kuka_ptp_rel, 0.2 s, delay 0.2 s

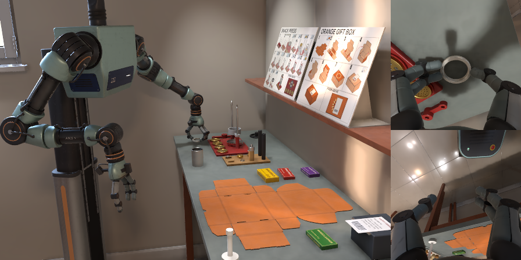R joints -45 7 137 4 -84 -85, 215 -249 81, 14 0 -99, 0 100 0, 74, tips 0 -46 145, 12 45 147, -12 45 147. L joints -24 64 57 82 -55 -55, 230 706 20, 0 1 -100, -95 32 0, 47, tips 0 33 131, 12 -31 131, -12 -31 131. Torso joints 889. Base. Camera 765 -1404 645, -24 94 -25, 97 24 -4

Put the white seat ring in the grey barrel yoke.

R: PTP_REL {A1 -0.07, A2 0.04, A3 0.04, A4 0.02, A5 0.04, A6 0.04}
R: GRIP(74.4)
L: PTP_REL {A1 3.50, A2 2.17, A3 2.91, A4 -2.22, A5 -3.46, A6 4.77}
L: GRIP(32.9)
